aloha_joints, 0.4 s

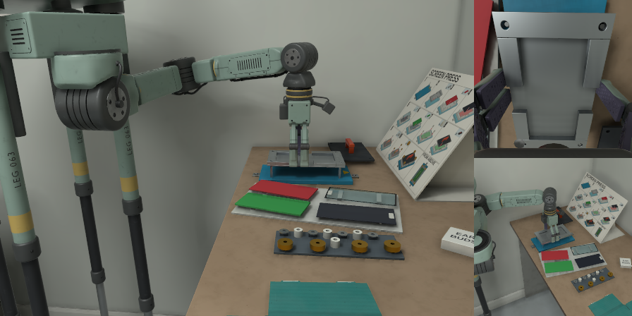R joints -112 93 82 110 84 97 -30, 478 392 51, 0 0 -100, -53 85 0, 105. Torso joints 609. Base. Camera 953 -424 339, -61 74 -29, 78 63 -4
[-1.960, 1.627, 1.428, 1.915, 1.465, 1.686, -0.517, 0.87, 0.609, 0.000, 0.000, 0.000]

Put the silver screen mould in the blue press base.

[-1.963, 1.616, 1.443, 1.920, 1.481, 1.674, -0.518, 0.80, 0.609, 0.000, 0.000, 0.000]
